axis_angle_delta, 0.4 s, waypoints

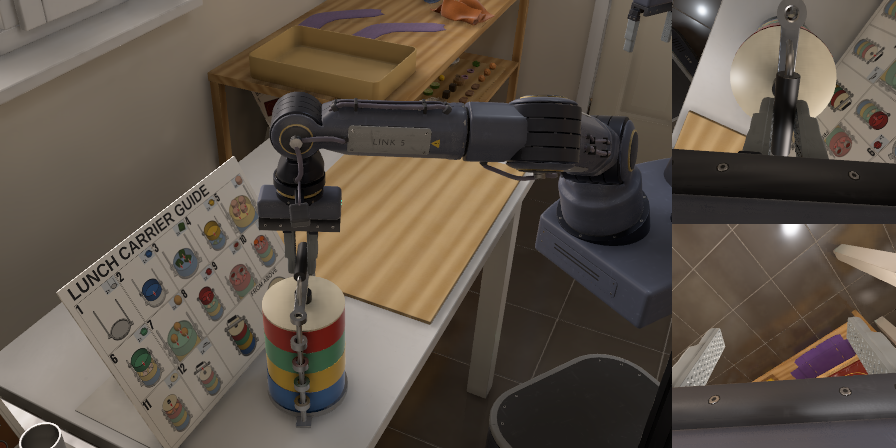R 402 -305 279, 0 0 -100, 0 100 0, 110. L 80 745 258, 1 1 -100, 52 86 1, 17. Base. Camera -680 1099 918, 72 -39 -58, -48 -88 -1

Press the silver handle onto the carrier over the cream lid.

right position: 0.0 0.0 0.0
left position: 0.0 0.0 -1.5; gripper: 0.8
base: 0.0 0.0 0.0
